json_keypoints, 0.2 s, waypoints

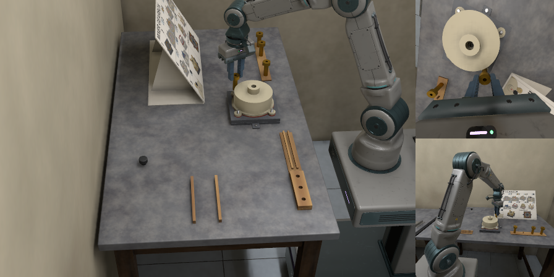R 486 -248 106, 0 0 -100, 88 47 0, 25. Base. Camera 657 1277 1161, -4 -75 -66, -100 5 0
{"arm": {"points": [485.2, -248.3, 225.9, 465.6, -259.2, 105.8, 505.6, -237.8, 105.9]}, "base": [0.0, 0.0, 0.000]}

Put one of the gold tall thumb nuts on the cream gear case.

{"arm": {"points": [485.4, -248.5, 221.0, 477.0, -253.3, 101.0, 494.6, -243.9, 101.1]}}
